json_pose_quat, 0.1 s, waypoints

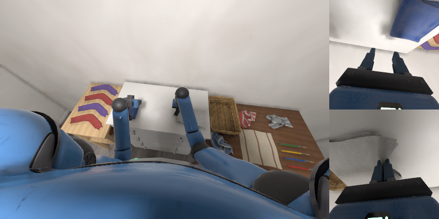R 519 -29 464, 10 0 -99, 0 100 0, 8. L 495 269 550, 64 0 -77, 0 100 0, 50. Base. Head 9 59. Camera 96 10 1172, 50 8 -86, 15 -99 0
{"right": {"position": [0.519, -0.029, 0.464], "rotation": [0.050, 0.000, 0.999, -0.002], "gripper": 0.008}, "left": {"position": [0.495, 0.269, 0.550], "rotation": [0.342, 0.000, 0.940, 0.001], "gripper": 0.050}, "base": [0.000, 0.000, 0.000], "head": [0.148, 1.037]}

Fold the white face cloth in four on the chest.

{"right": {"position": [0.519, -0.055, 0.484], "rotation": [0.084, -0.005, 0.994, 0.067], "gripper": 0.005}, "left": {"position": [0.496, 0.269, 0.549], "rotation": [0.344, -0.002, 0.939, -0.001]}, "base": [0.000, -0.001, 0.000]}
